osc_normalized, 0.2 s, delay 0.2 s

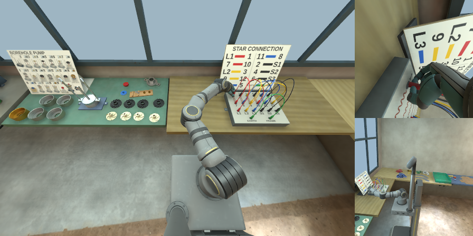R 600 -246 48, -27 -64 -72, 92 -39 1, 1, tips 11 29 89, 15 48 93, 5 38 53. Base. Head 0 57. Camera 8 159 666, 54 0 -84, 0 -100 0

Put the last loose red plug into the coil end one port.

[0.013, 0.000, -0.017, 0.000, 0.000, 0.000, 1.00, 0.001, 0.015, -0.013, 0.000, -0.016, -0.015, 0.000, 0.000, 0.000, 0.000, 0.000, 0.000, 0.000, 0.000]
